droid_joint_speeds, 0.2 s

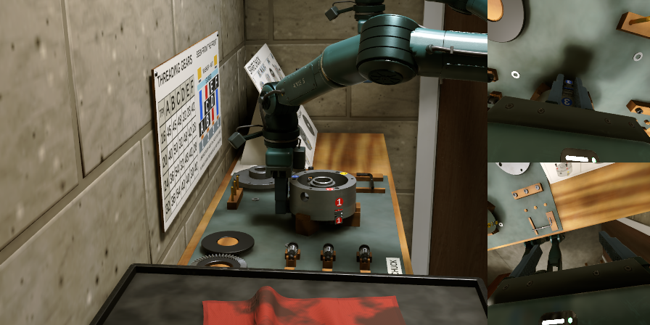R joints 129 73 -113 114 106 -98 41, 378 -341 245, -1 0 -100, -1 -100 0, 110. L joints 97 0 -123 61 114 -66 54, 540 3 48, 0 0 -100, 1 -100 0, 21. Torso joints 427. Base. Camera 406 1196 505, 16 -94 -30, -99 -16 -3

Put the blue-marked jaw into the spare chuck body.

[0.00, 0.00, 0.00, 0.00, 0.00, 0.00, 0.00, 0.00, -0.05, -0.05, 0.05, -0.23, 0.02, -0.09, -0.15, 0.81, 0.000, 0.000, 0.000, 0.00]
